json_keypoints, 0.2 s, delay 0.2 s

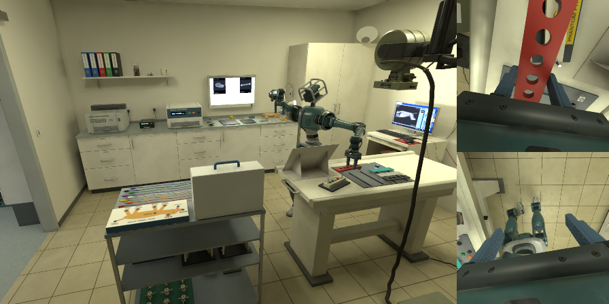R 319 -149 429, 0 0 -100, 0 -100 0, 110. L 287 698 154, 0 1 -100, -11 -99 -1, 52. Base. Camera 1842 1770 876, -42 -84 -34, -89 45 -1
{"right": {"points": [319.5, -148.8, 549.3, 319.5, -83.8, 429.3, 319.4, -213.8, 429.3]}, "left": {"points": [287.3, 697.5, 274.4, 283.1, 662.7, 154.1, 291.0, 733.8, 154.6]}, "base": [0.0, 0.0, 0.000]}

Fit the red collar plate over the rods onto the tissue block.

{"right": {"points": [319.3, -148.9, 549.3, 319.3, -83.9, 429.3, 319.3, -213.9, 429.3]}, "left": {"points": [304.7, 693.3, 265.9, 304.8, 663.2, 145.7, 304.2, 724.9, 146.1]}, "base": [-0.4, 0.1, 0.000]}
